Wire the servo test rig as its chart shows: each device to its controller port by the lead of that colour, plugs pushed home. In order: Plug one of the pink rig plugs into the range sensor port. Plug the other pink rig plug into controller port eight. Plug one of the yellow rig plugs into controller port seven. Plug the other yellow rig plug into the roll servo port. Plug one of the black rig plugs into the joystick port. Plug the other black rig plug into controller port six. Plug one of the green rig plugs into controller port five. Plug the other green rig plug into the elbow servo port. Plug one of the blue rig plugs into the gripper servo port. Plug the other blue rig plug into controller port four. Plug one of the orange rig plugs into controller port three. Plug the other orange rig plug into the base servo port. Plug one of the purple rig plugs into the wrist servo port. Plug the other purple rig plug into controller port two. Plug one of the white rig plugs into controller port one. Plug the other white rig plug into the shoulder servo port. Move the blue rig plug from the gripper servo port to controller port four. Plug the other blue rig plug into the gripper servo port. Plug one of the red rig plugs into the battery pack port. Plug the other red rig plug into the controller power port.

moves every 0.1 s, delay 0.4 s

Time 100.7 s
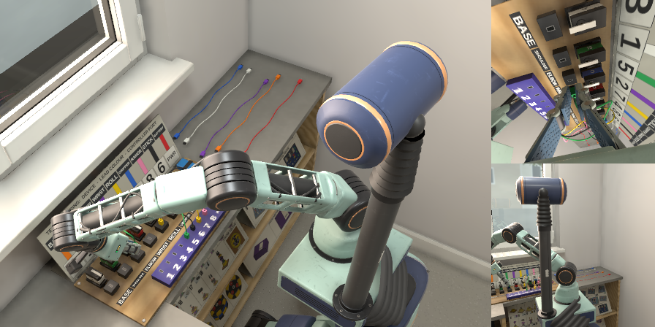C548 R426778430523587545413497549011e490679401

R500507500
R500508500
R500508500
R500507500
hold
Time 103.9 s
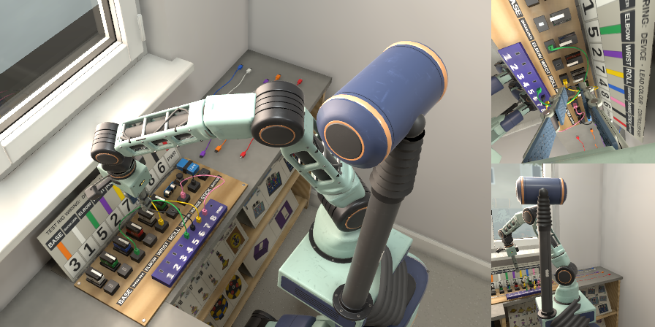C548 R433754452501597522416488553026e514654421

R523500556483502514500
R522499556483502513500
R521500556483502513500
R519505554483502514500
R517512551483501513500
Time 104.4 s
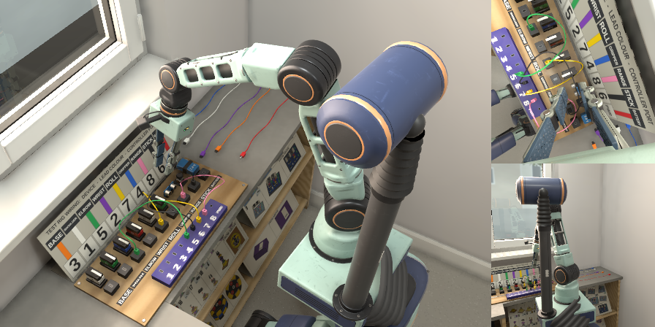C548 R446753483475596491423486562026e527648440

R514524547483501512500
R510535542483501511500
R507542537483501510500
R504545535484501509500
R498543533486501508500
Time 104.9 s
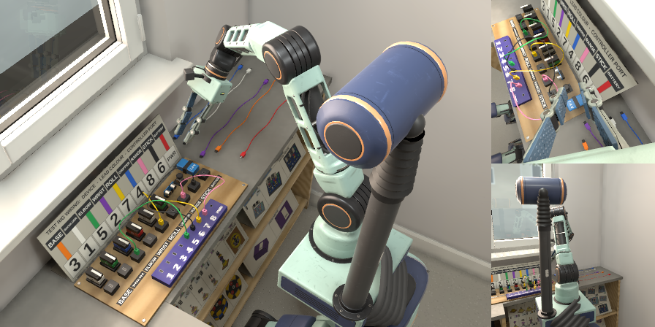C548 R458755512452580463428489568026e519658466

R491536531489501507500
R483526530493501505500
R478519529496501502500
R477514525498500501500
R479511521499501501500
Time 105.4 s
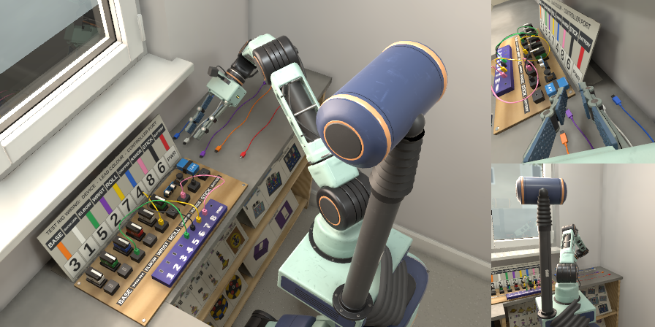C548 R461777533439555442430497571026e516690500

R484507515499501501500
R489504508
R494502503
R497500501
hold
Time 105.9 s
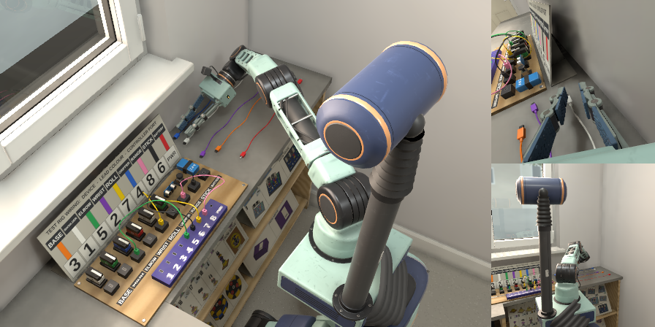C548 R451787547437546437430500571026e518720513

hold
R499501500500500500494
R497501499
R496502499
R495502498500501500500
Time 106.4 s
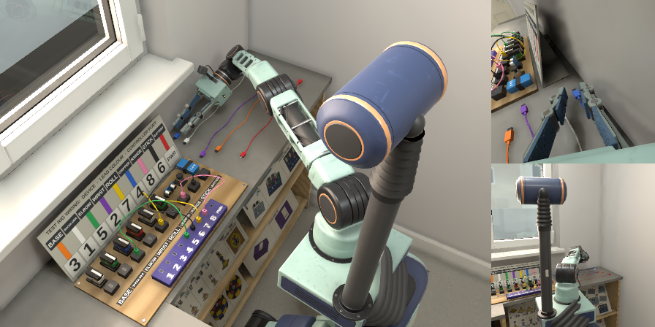C548 R449788550436545438430500571026e519726514

R495503499
R496503499
R498506500
R500506500
R500506500
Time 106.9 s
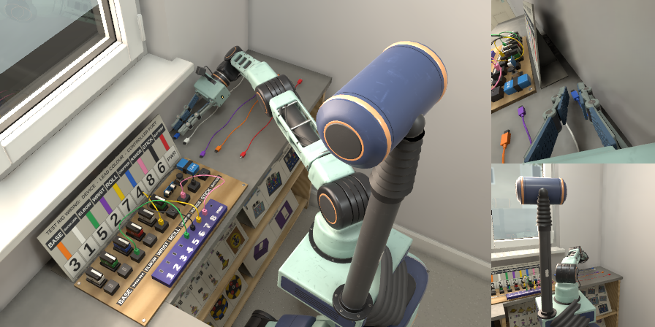C548 R447789549436545438430500572020e518726514

R500505500
R499505499
R499505498
R500500500
hold
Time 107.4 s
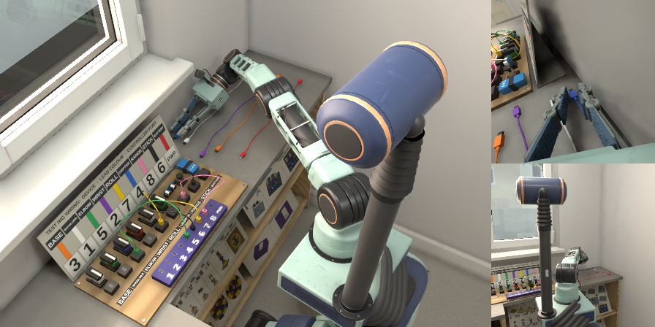C548 R446791549436545438431500572020e518728514

hold
hold
hold
hold
R500500500500500500480
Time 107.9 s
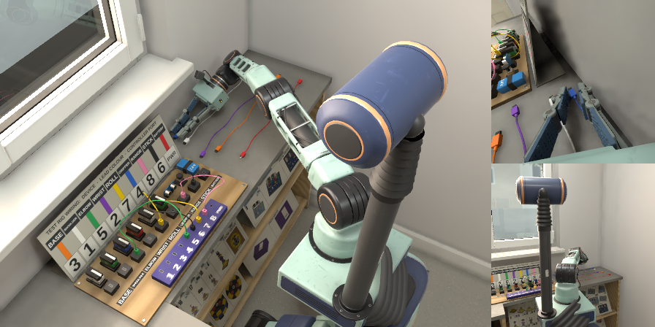C548 R446792549436545438431500572020e518729514

hold
hold
hold
hold
hold
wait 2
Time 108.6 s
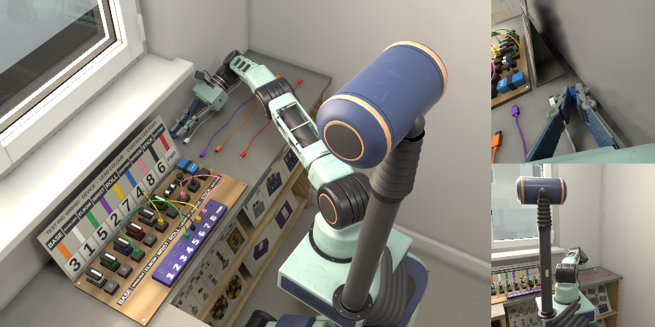C548 R446792549436545438431500572012e518729514

R501498500
R502497499
R505494497
R509492494
R517490488501500499500
R524489482502499498500
R529483476506499496500
